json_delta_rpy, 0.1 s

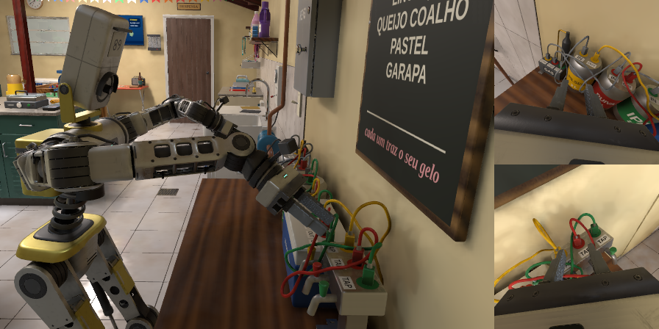R 695 -373 257, 80 -27 -53, -33 -95 -1, 42. L 474 328 254, 77 42 -48, 49 -87 1, 32. Base. Camera 619 -1019 553, -10 95 -28, 99 11 2

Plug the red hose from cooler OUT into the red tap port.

{"right": {"position": {"x": -19.8, "y": 6.3, "z": 12.1}, "grip": 0.47}}
